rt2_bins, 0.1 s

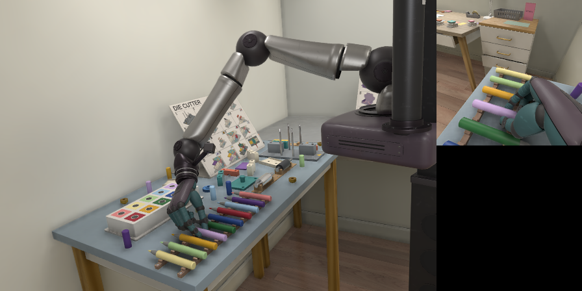R 284 463 21, -52 -11 -85, -29 96 6, 4, tips 15 34 125, 15 61 125, 6 44 73, -10 40 65, -21 39 59. Base. Camera -356 853 420, 78 -58 -25, -61 -78 -11

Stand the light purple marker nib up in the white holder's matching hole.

0 128 128 132 129 125 128 255 128 128 128 128 127 128 128 128 127 128 128 127 128 128 128 128 128 128
